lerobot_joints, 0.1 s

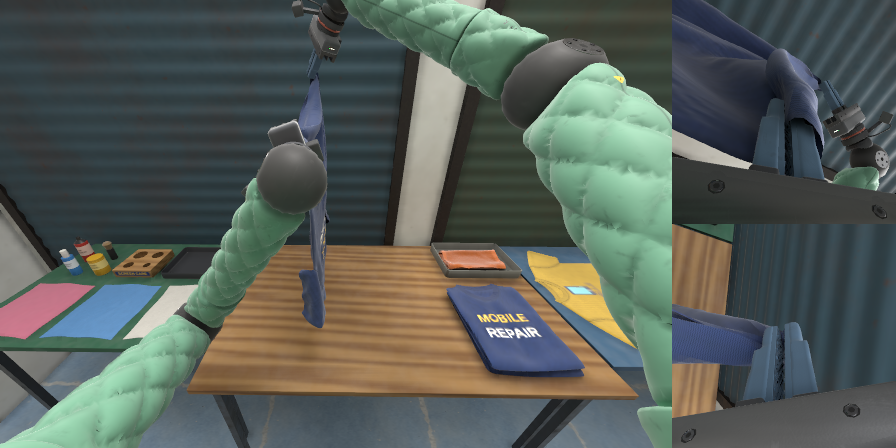R joints 117 12 -85 53 103 -73 108, 1009 76 1578, 48 43 -76, 71 31 63, 4. L joints 58 13 -37 139 -16 -109 -39, 658 80 1430, 99 11 0, -3 30 95, 2. Torso joints 746. Base. Head 0 29. Camera 158 0 1531, 87 0 -49, 0 -100 0
{"right_j1.pos": 116.6, "right_j2.pos": 11.6, "right_j3.pos": -85.0, "right_j4.pos": 53.1, "right_j5.pos": 102.5, "right_j6.pos": -72.9, "right_j7.pos": 107.9, "right_grip.pos": 4, "left_j1.pos": 57.9, "left_j2.pos": 12.9, "left_j3.pos": -36.8, "left_j4.pos": 139.1, "left_j5.pos": -15.9, "left_j6.pos": -109.1, "left_j7.pos": -39.4, "left_grip.pos": 2, "t1.pos": 745.8, "forward.pos": 0.0, "left.pos": 0.0, "turn_left.pos": 0.0, "pan.pos": 0.1, "tilt.pos": 28.6}

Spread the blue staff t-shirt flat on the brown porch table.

{"right_j1.pos": 115.2, "right_j2.pos": 11.1, "right_j3.pos": -83.4, "right_j4.pos": 51.6, "right_j5.pos": 103.8, "right_j6.pos": -71.6, "right_j7.pos": 107.6, "right_grip.pos": 0, "left_j1.pos": 58.6, "left_j2.pos": 9.9, "left_j3.pos": -31.2, "left_j4.pos": 138.9, "left_j5.pos": -10.8, "left_j6.pos": -111.1, "left_j7.pos": -37.8, "left_grip.pos": 0, "t1.pos": 745.9, "forward.pos": -0.1, "left.pos": -0.1, "turn_left.pos": 0.0, "pan.pos": 0.1, "tilt.pos": 28.7}
